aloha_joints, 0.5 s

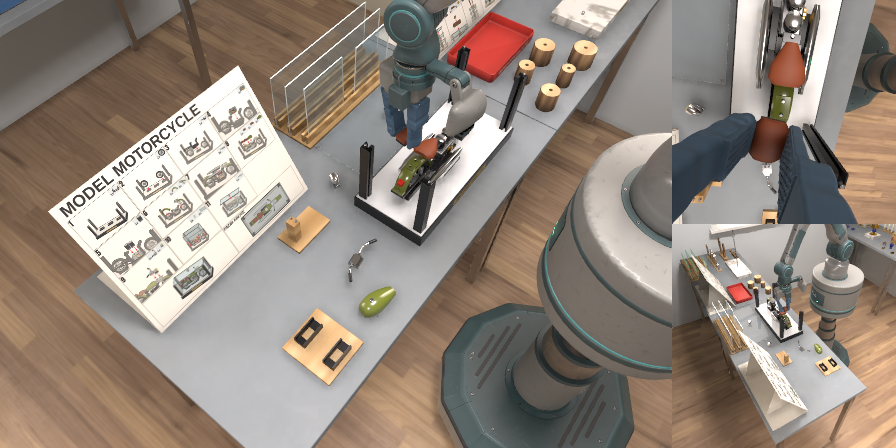R joints -12 30 120 4 35 -74, 456 95 967, -10 2 -99, -99 14 10, 26. Torso joints 267. Base. Camera 132 698 1706, 36 -42 -83, -78 -62 -2
[-0.201, 0.530, 2.099, 0.061, 0.607, -1.283, 0.29, 0.267, 0.000, 0.000, 0.000]

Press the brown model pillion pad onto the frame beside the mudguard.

[-0.187, 0.574, 2.157, 0.033, 0.516, -1.406, 0.17, 0.267, 0.000, 0.000, 0.000]
